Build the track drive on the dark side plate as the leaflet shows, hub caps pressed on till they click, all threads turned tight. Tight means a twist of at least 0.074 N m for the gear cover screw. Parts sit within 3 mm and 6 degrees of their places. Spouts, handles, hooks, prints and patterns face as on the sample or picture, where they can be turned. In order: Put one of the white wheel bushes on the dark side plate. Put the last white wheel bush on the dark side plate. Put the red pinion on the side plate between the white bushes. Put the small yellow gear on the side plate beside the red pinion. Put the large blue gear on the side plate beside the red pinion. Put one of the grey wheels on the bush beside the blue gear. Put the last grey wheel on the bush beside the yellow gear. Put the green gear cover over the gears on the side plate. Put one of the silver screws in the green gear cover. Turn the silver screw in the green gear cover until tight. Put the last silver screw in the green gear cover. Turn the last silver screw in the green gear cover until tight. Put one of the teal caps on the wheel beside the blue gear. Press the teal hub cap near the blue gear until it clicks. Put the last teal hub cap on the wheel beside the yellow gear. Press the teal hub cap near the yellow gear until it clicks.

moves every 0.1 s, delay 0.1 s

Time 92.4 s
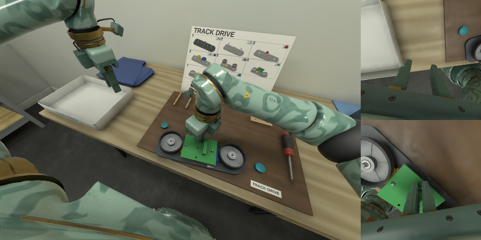C551 R518592304500600501574499568007e583551278 L446559333501600500572499431035e384523300

hold
hold
R499500500500475500510
R499500500501450500505
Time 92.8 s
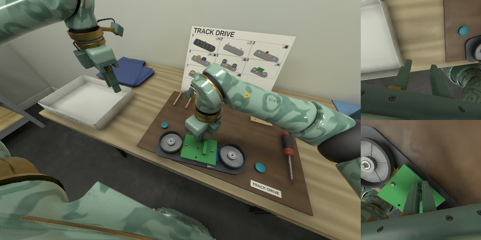C551 R518592304500600501574499567007e583551278 L446559333501600500572499431035e384523300

R500500499501439500500
R500499499500439500500
R500499499500439500500
R500499500500439500500
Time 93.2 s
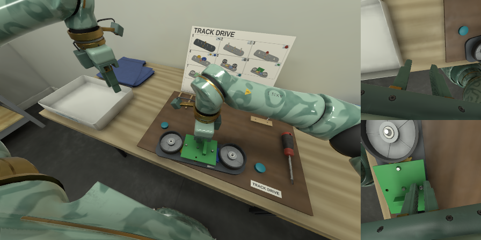C551 R518592304500600501505499600012e585544278 L446559333501600500572499431035e384523300

R500499500501438500500
R500499500501439500500e501486500
R500500499500439500500
R500500499500439500500
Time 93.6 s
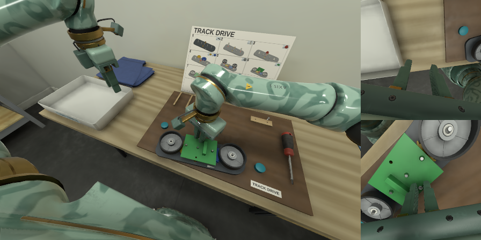C551 R518592305500600501426499568012e585537279 L446559333501600500572499431035e384523300

R500499499500438500500
R500499499501438500500
R500499500501439500500
R500499500500439500500
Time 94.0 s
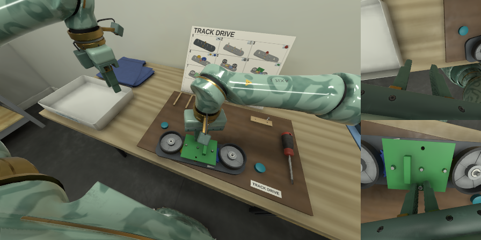C551 R518592304500600501401500486012e585531278 L446559333501600500572499431035e384523300

R500500500500438500500
R500500499500439500500
R500499499501439500500
R500499499501439500500e499492499
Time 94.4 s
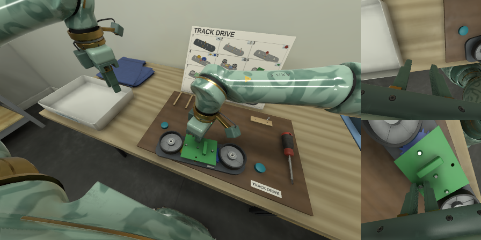C551 R518592305500600501448500415012e584525278 L446559333501600500572499431035e384523300

R500500499500438500500
R500500500500438500500
R500499500500439500500
R500499499500439500500
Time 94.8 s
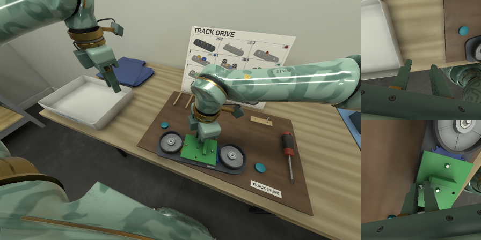C551 R518592304500600501533501406012e583521278 L446559333501600500572499431035e384523300

R500499499500439500500
R500500499501439500500
R500500500501438500500
R500499500500438500500
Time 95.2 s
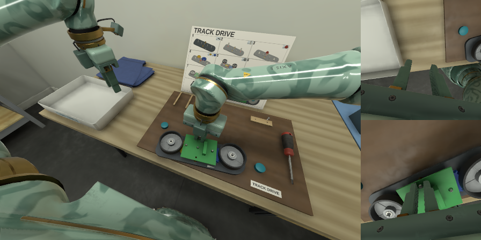C551 R518592304500600501594501465012e582517277 L446559333501600500572499431035e384523300

R500499500500439499500
R500500499500443499500
R500500499500463500500
R500499500500485500500
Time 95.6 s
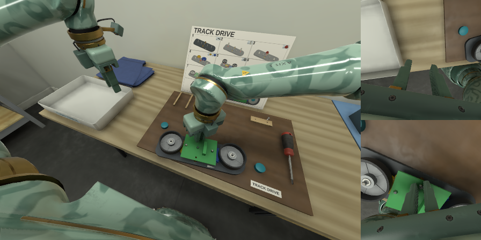C551 R518592304500600501587499549012e580515277 L446559333501600500572499431035e384523300

R501499500
hold
R500500499
hold
R500499499500513500495
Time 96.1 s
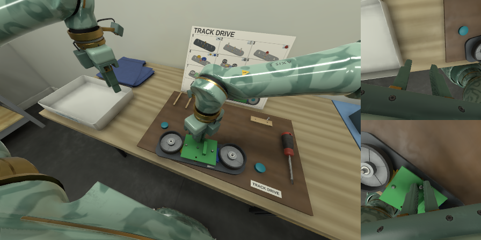C551 R518592305500600501580499560012e580514277 L446559333501600500572499431035e384523300

R500499499500536500500
R500499499500554500500
R500499499500560500500e504509501
R500499499500561501497
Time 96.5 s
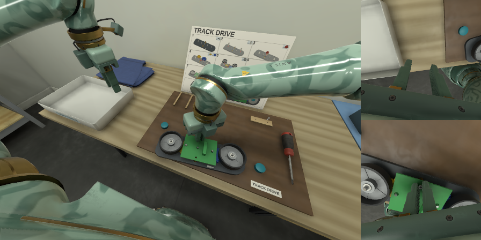C551 R518592304500600501598499520007e581515277 L446559333501600500572499431035e384523300

R500499500500561501505
R500499499500561500500
R500499499500561500500
R500499499500561500500
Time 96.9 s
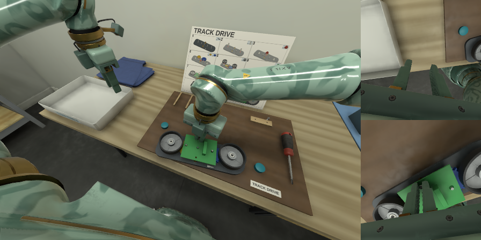C551 R518592305500600501578500438007e582519278 L446560333501600500572499431035e384523300

R500499499500560501500
R500499499500560501500
R500499499500561500500
R500499499499561500500
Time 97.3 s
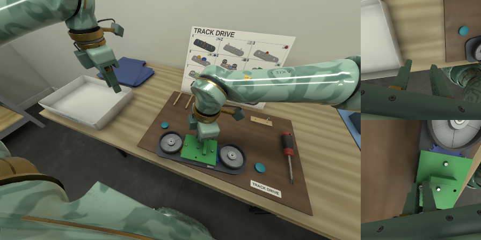C551 R518592305500600501503501400007e583523278 L446560333501600500572499431035e384523300

R500499499499561500500
R500499499500561500500e503515501
R500499499500561500500
R500499499500561501500
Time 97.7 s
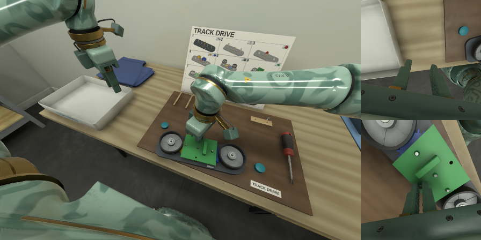C551 R518592305500600501425501434007e584527278 L446560333501600500572499431035e384523300

R500499499500560501500
R500499499500560500500
R500499499499561500500
R500499499499561500500
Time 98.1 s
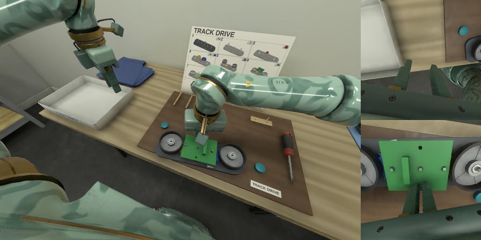C551 R518592305500600501401500515007e585533278 L446560333501600500572499431035e384523300

R500499499500561501500
R500499499500560501500
R500499499499561501500
R500499499499561500500
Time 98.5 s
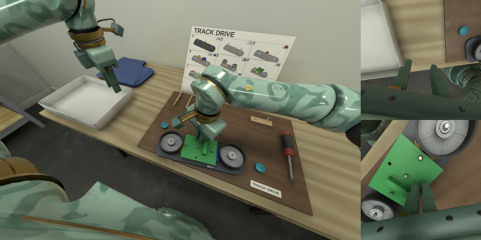C551 R518593305500600501447499585007e586539278 L446560333501600500572499431035e384523300

R499499499499561500500e497519499
R499499499500560500500
R499499499500561501500
R499499499500548501500
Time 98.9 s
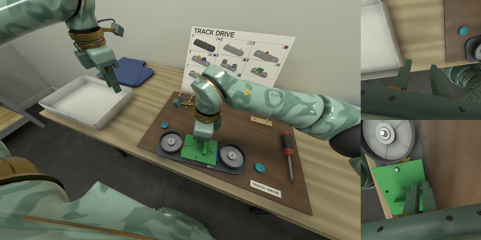C551 R518593305501600501532499595007e584546278 L446560333501600500572499431035e384524300

R499499499500524501500
R499499499500506500500
hold
hold
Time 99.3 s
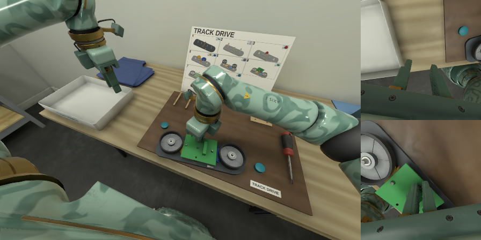C551 R518593305500600501569499573007e584550278 L446560333501600500572499431035e384524300

R499499499500475500510
R499499500500451500504
R500499500500440500500
R500499500500440500500
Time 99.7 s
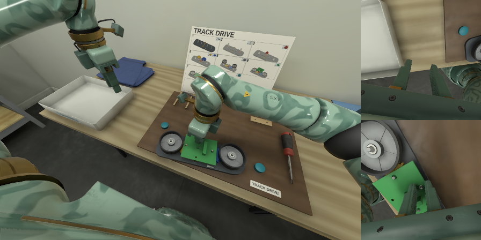C551 R518593305500600501541499591011e584547278 L446560333501600500572499431035e384524300

R501499499500439500500
R500499499500439500500e501486501
R500500499500439500500
R500500499501440500500
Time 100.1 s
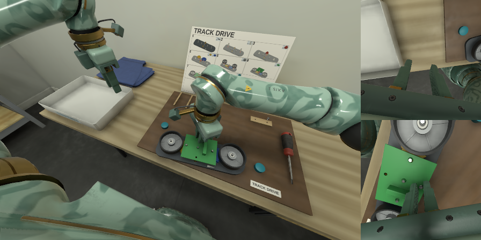C551 R518592305500600501457499590011e585540278 L446560333501600500572499431035e384524300

R500499500501440500500
R500499499500439500500
R500499500500439500500
R500499500501439500500
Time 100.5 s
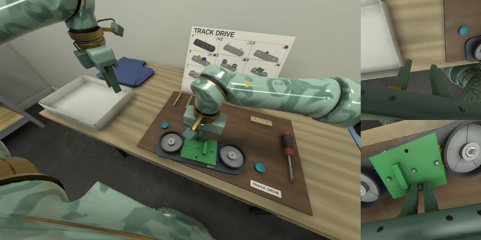C551 R518592305500600501403500525011e585533279 L446560333501600500572499431035e384523300

R500500499501439500500
R500500499500439500500
R500499499500440500500
R500499500500440500500
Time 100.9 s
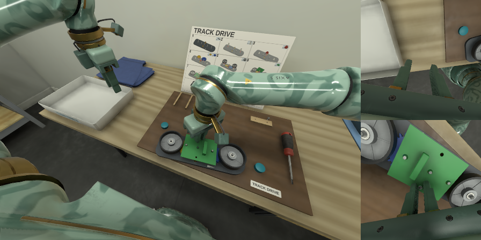C551 R518593305500600501419500442011e584527278 L446560333501600500572499431035e384523300

R500500499500439500500
R500499500501439500500e499492499
R500499499501439500500
R500499499500440500500
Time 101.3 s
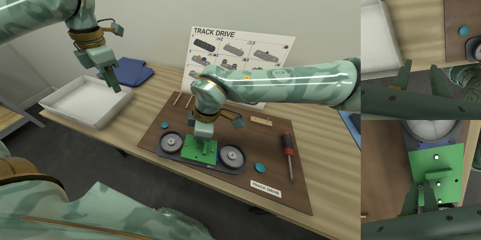C551 R518592305500600501492501400011e583523278 L446560333501600500572499431035e384523300

R500500499500440500500
R500500500500439500500
R500499500500439500500
R500499500500440500500
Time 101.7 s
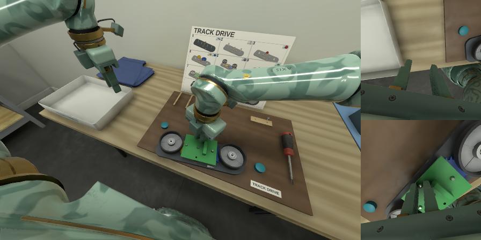C551 R518592304500600501571501430011e582519278 L446560333501600500572499431035e384523300

R500499500501439500500
R500500499501439500500
R500500499500439500500
R500500499500443499500
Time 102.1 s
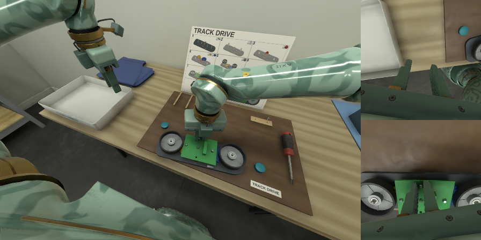C551 R518592305500600501600500509011e581516277 L446560333501600500572499431035e384523300

R500500500500464499500
R500499499500486500500
hold
hold
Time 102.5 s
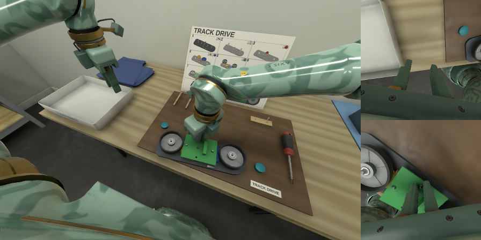C551 R518592305500600501580499560011e580514277 L446560333501600500572499431035e384523300

R500499500500524500496
R501499500500548500500
R500499500500560500497e504508501
R500499500500561500500
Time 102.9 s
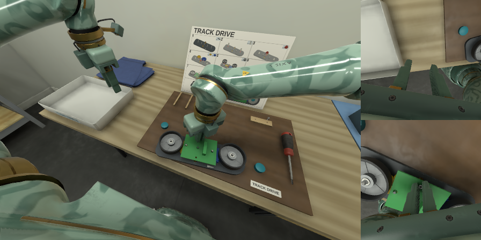C551 R518592305500600501595500531007e581515277 L446560333501600500572499431035e384523300

R500499500500561500500
R500499500500561500500
R501499500500561500500
R501499500500561500500
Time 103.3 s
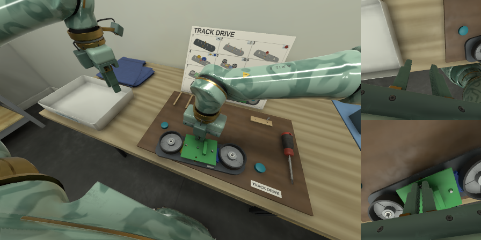C551 R518592305500600501585500447007e582518278 L446559333501600500572499431035e384523300

R501499500500561500500
R500499499500561500500
R500499499500561500500
R500499499500560500500e504514501
